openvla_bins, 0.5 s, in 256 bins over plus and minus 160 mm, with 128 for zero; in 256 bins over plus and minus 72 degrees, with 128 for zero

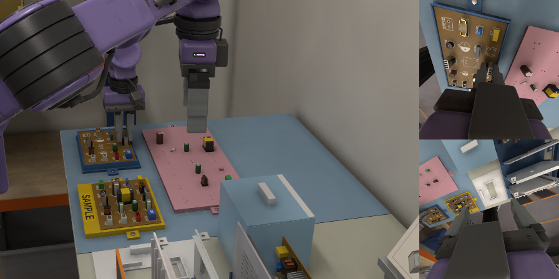R -24 -44 936, -4 90 44, 9 44 -89, 94. L -210 -11 1471, -4 90 43, 96 -8 26, 15. Base. Camera 1484, 4 -90 -44

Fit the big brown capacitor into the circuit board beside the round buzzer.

128 128 128 128 128 128 255 161 115 135 129 128 128 99 128 128 128
